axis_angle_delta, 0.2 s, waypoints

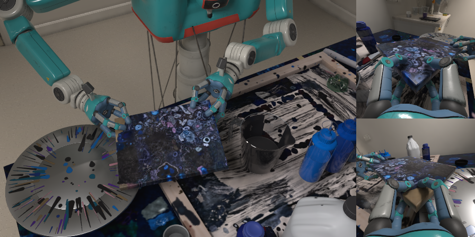R 385 -431 120, 90 43 -8, 19 -53 -82, 19, tips 0 -13 120, 15 0 121, 0 19 122, -19 0 122. L 453 -244 141, 45 -85 -26, -50 -49 71, 48, tips 0 31 123, 31 0 123, 0 -31 123, -31 0 123. Camera 994 -601 799, -61 32 -73, 47 88 0

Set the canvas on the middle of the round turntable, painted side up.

right position: 0.0 0.1 -0.2; rotation: 0.65 0.75 0.13 1.7; gripper: 0.4; thumb: 0.0 2.1 -1.5; index: -3.1 0.0 -2.5; middle: 0.0 -3.4 -2.4; ring: 3.2 0.0 -2.3
left position: -0.1 0.2 0.1; gripper: 4.8; thumb: 0.0 0.0 0.0; index: 0.0 0.0 0.0; middle: 0.0 0.0 0.0; ring: 0.1 0.0 0.0
